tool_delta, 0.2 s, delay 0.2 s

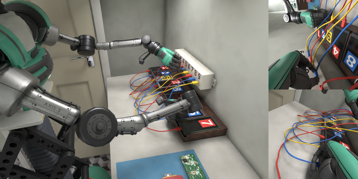R 114 536 604, -21 97 8, -2 -9 100, 0, tips 16 40 106, 19 54 109, 7 45 63, -10 43 56, -22 42 51. L 211 400 830, 83 56 8, -9 0 100, 3, tips 15 -35 124, 15 -62 126, 6 -44 65, -10 -42 58, -21 -41 53. Base. Camera 1418, -3 52 85, 100 6 0

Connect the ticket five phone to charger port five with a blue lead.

R496505504500500500500t503514492i503486490m500500501r500500500l501500500 L499502504502500501497t499492498i501508498m500500501r500500499l500499500 B500500500
